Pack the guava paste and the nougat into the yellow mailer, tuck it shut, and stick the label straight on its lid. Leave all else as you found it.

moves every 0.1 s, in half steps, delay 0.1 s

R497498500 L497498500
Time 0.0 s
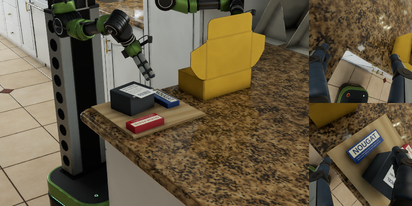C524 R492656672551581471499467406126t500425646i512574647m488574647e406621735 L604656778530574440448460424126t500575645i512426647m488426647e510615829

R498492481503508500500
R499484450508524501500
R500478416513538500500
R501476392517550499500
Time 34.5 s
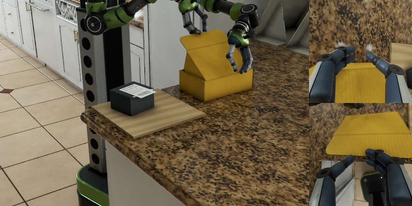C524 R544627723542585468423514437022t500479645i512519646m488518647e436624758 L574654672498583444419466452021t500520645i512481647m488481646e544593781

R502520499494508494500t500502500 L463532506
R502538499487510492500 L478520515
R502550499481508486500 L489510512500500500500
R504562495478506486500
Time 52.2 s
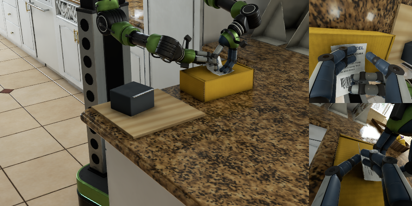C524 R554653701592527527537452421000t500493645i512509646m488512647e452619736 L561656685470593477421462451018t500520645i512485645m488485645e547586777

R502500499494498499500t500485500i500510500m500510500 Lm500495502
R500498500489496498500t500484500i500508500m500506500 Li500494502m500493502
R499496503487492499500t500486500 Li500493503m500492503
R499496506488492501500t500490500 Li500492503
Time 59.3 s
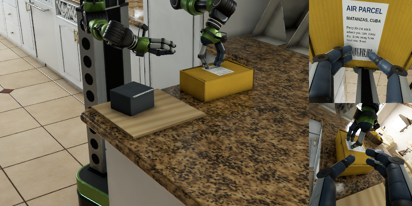C524 R513639694598522503516438423022t500480645i512519646m488519647e432624760 L554656703505600498415503447034t500526646i512474647m488475647e530607792

hold
hold
R498498504
hold
R498498504
Lt500504501
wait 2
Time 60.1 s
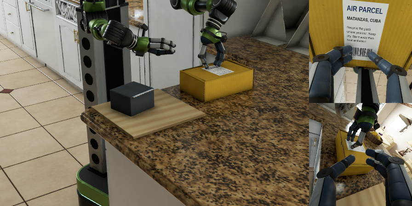C524 R512639694598522503516438423022t500480645i512519646m488519647e432624760 L554656703505600498415503447034t500526646i512474647m488475647e530607792

R493492500498504501500t500491500i500509500m500509500 L504488514499500498500t500512500i500493500m500492500
R485484496497510502500t500483500i500517500m500517500 L512466521495502496500t500523499i500484500m500484500
R480476492496516508500t500476500i500524500m500524500 L525444534490502492500t500532498i500479500m500479500
R476474490496520512500t500479500i500521500m500522500 L537430545483502490500t500516499
R474472491495522518500i500514500 L549428559478502488500t500503500
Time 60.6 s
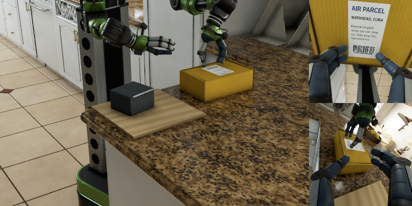C524 R510637693597524498514437423061t500460646i512538647m488538647e432624763 L556651706508600495415504448077t500552645i512458647m488458647e529610796

R473472489495526521500 L556430569472502487500t500495501
R473470489494528523500 L561430572468502485500
R473470489494530523500 L563432576468502485500t500498500
R472470487494530523500 L565432575467502483500
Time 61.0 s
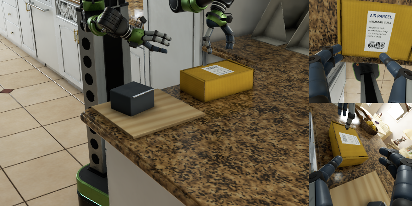C524 R506633691593534484510437423079t500451645i512548647m488548647e431624766 L565640715514597479414502448080t500550646i512453647m488453647e529615807

R473472489493528522500 L561436572470502484500
R480478492496520515500 L544452555478502488500
hold
R494494499
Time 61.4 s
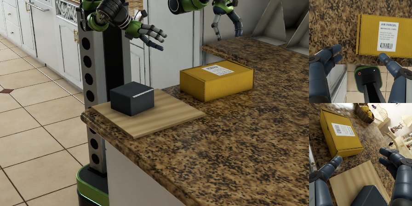C524 R502629689585543470506435424080t500451645i512548647m488548647e430624768 L574631725521591465414500449079t500549646i512453647m488453647e529618814

hold
hold
hold
hold
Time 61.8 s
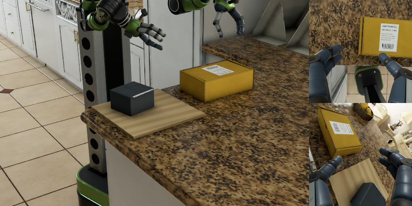C524 R502629688585544469506435424080t500451645i512548647m488548647e430624768 L575630726522591464414500449079t500549646i512453647m488453647e529618815

hold
hold
hold
hold
